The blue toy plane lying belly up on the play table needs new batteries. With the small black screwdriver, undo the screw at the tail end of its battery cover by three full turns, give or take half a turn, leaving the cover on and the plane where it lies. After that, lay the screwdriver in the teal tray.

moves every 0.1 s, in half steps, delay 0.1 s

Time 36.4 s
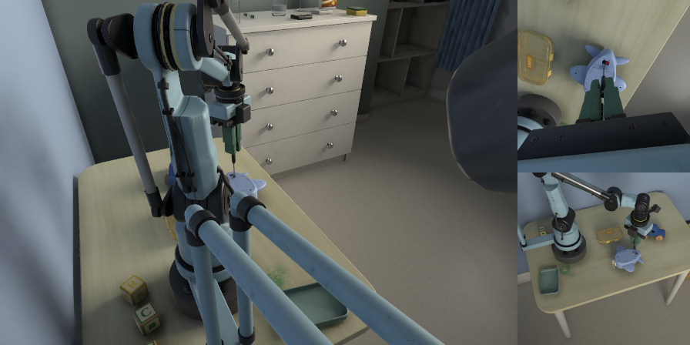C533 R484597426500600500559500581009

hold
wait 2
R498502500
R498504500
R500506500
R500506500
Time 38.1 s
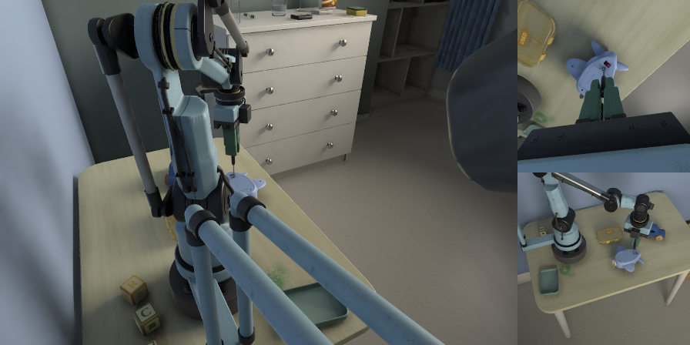C533 R484599426500600500505500600009

R500504500500380500500
R502502500500380500500
R502502500500380498500
R500502500500380498500
R500504500500380498500
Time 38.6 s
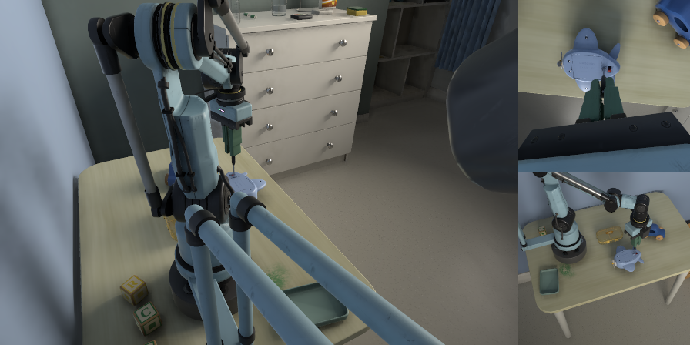C533 R484599427500600500418500557009

R500502500500378500500
R500502500500378500500
R500502500500378498500
R500502500500380498500
R500502498500378500500
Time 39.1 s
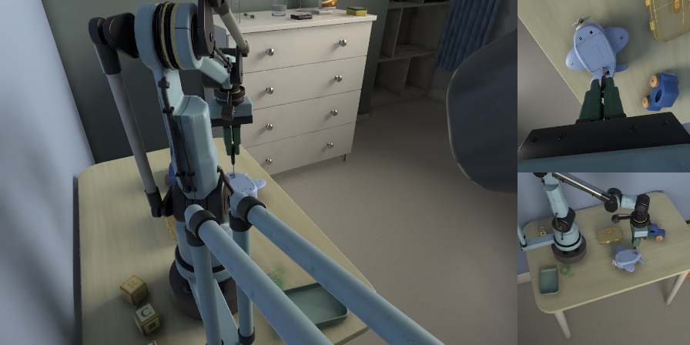C533 R484599427500600500409500459009

R500502498500378500500
R500502500500378500500
R500502500500380498500
R500502500500380500500
R500502498500382500500
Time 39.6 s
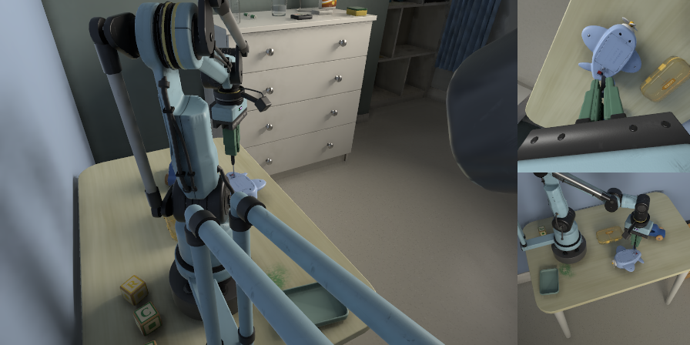C533 R484599427500600500489500401009

R500502498500382500500
R500502498500380500500
R500504500500378500500
R500504500500386500500
R500502498500426500500
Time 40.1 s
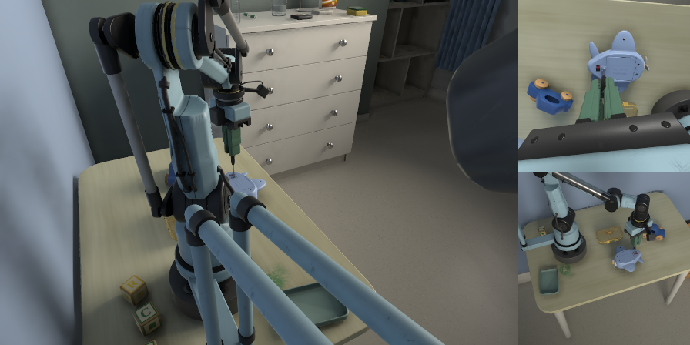C533 R484599427500600500579500438009

R500502498500468500500
hold
hold
hold
R500496500500506500500
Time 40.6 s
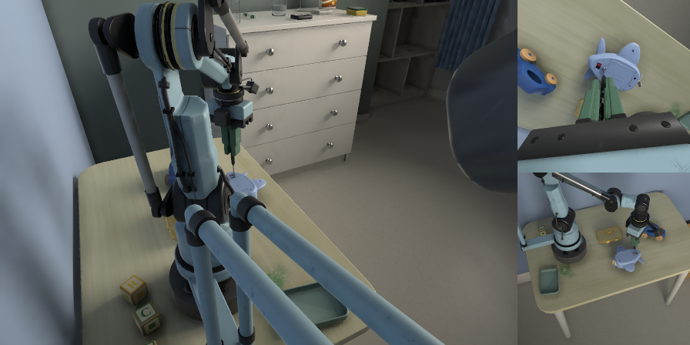C533 R484599426500600500591500458009

R504488498500512500500
R518476494500524500500
R538470484498538498500
R568478469494564498500
R590492453492588496500
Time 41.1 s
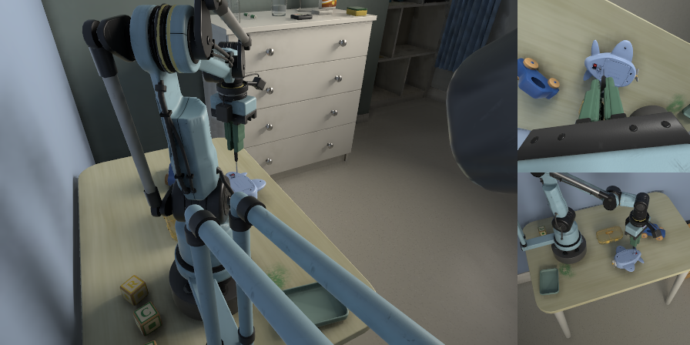C533 R489594424500600499580499440009

R599502439490602496500
R595506431490606494500
R589510423490608494500
R583512415488610492500
R575514407488612492500
